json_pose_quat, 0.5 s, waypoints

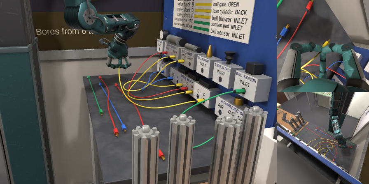R 277 275 84, 18 51 -84, 95 15 28, 1, tips 0 -10 137, 5 3 133, -9 5 137. Base. Camera 55 -895 375, 25 91 -34, 97 -26 1
{"arm": {"position": [0.277, 0.275, 0.084], "rotation": [0.092, -0.598, -0.751, -0.263], "gripper": 0.001, "thumb": [0.000, -0.010, 0.137], "index": [0.005, 0.003, 0.133], "middle": [-0.009, 0.005, 0.137]}, "base": [0.000, 0.000, 0.000]}

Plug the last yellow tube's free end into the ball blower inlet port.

{"arm": {"position": [0.314, 0.213, 0.163], "rotation": [0.037, -0.716, -0.630, -0.299], "gripper": 0.000, "thumb": [0.000, 0.003, 0.127], "index": [-0.007, -0.004, 0.123], "middle": [0.008, -0.005, 0.121]}}
